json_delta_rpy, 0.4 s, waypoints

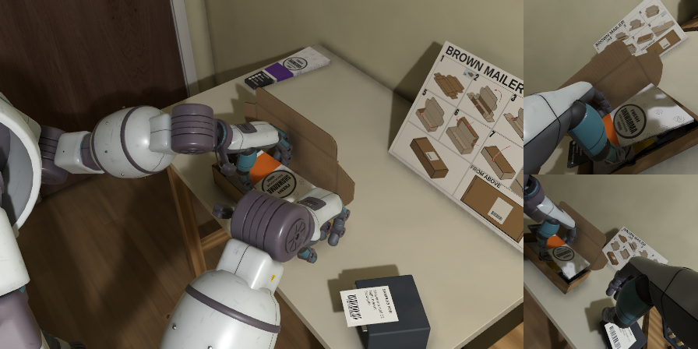R 492 -312 986, 16 4 -99, 96 25 17, 26, tips 21 35 153, 30 81 154, 6 82 155. L 588 -33 915, 20 8 -98, -98 0 -20, 76, tips 21 -7 154, 30 -105 155, 6 -103 154. Base. Camera 49 -804 1762, 42 61 -67, 79 -61 -7

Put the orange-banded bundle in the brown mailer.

{"right": {"position": {"x": 0.1, "y": -0.2, "z": 0.0}, "thumb": {"thumb_x": 0.1, "thumb_y": -0.3, "thumb_z": 0.1}, "index": {"index_x": 0.0, "index_y": 0.2, "index_z": 0.0}, "middle": {"middle_x": 0.0, "middle_y": -0.7, "middle_z": -0.8}}, "left": {"position": {"x": 5.7, "y": -0.8, "z": -20.5}, "rotation": {"roll": 1.4, "pitch": 0.4, "yaw": 0.3}, "grip": 0.52, "thumb": {"thumb_x": 3.0, "thumb_y": -27.0, "thumb_z": -2.0}, "index": {"index_x": -0.2, "index_y": 17.2, "index_z": -1.1}, "middle": {"middle_x": 0.1, "middle_y": 8.0, "middle_z": -1.2}}, "base": {"forward": 0.1, "left": 0.0, "turn_left": 0.0}}
